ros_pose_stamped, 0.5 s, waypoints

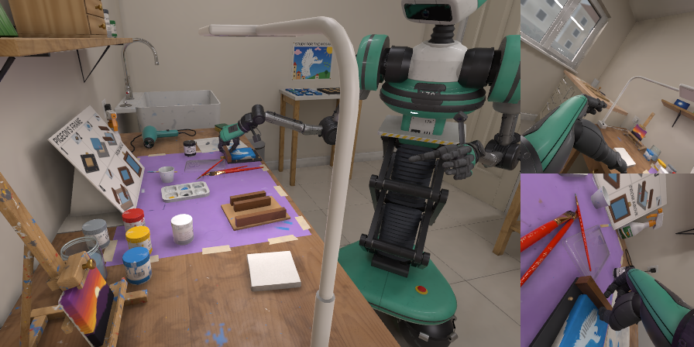R 272 -701 785, -33 -39 -86, 70 -71 6, 8, tips 14 31 123, 16 64 125, 7 44 66, -10 40 58, -21 39 54. L 475 44 962, 65 -75 -12, -74 -58 -35, 96, tips 15 12 123, 21 -106 124, 4 -106 125, -13 -107 122, -28 -104 102. Base. Camera 1264 32 1223, -79 -46 -41, -50 87 1
right_pose: {position: {x: 0.2722, y: -0.7013, z: 0.7852}, orientation: {x: 0.896, y: 0.356, z: -0.234, w: 0.127}}
right_gripper: {position: 0.0084}
right_thumb: {thumb_x: 0.0139, thumb_y: 0.0306, thumb_z: 0.1233}
right_index: {index_x: 0.0156, index_y: 0.0643, index_z: 0.1248}
right_middle: {middle_x: 0.0067, middle_y: 0.0437, middle_z: 0.0658}
right_ring: {ring_x: -0.0096, ring_y: 0.0397, ring_z: 0.0584}
right_little: {little_x: -0.0212, little_y: 0.0389, little_z: 0.0537}
left_pose: {position: {x: 0.4749, y: 0.0437, z: 0.9624}, orientation: {x: 0.613, y: -0.430, z: 0.643, w: 0.163}}
left_gripper: {position: 0.0960}
left_thumb: {thumb_x: 0.0151, thumb_y: 0.0120, thumb_z: 0.1231}
left_index: {index_x: 0.0211, index_y: -0.1056, index_z: 0.1242}
left_middle: {middle_x: 0.0040, middle_y: -0.1062, middle_z: 0.1253}
left_ring: {ring_x: -0.0126, ring_y: -0.1069, ring_z: 0.1215}
left_little: {little_x: -0.0281, little_y: -0.1044, little_z: 0.1022}
base: {forward: 0.0000, left: 0.0000, turn_left: 0.000}

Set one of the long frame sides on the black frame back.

right_pose: {position: {x: 0.2618, y: -0.6892, z: 0.7971}, orientation: {x: 0.896, y: 0.356, z: -0.234, w: 0.126}}
right_gripper: {position: 0.0107}
right_thumb: {thumb_x: 0.0159, thumb_y: 0.0281, thumb_z: 0.1245}
right_index: {index_x: 0.0155, index_y: 0.0641, index_z: 0.1251}
right_middle: {middle_x: 0.0067, middle_y: 0.0437, middle_z: 0.0668}
right_ring: {ring_x: -0.0097, ring_y: 0.0398, ring_z: 0.0586}
right_little: {little_x: -0.0205, little_y: 0.0393, little_z: 0.0538}
left_pose: {position: {x: 0.4750, y: 0.0434, z: 0.9623}, orientation: {x: 0.613, y: -0.430, z: 0.643, w: 0.163}}
base: {forward: 0.0000, left: -0.0002, turn_left: 0.000}
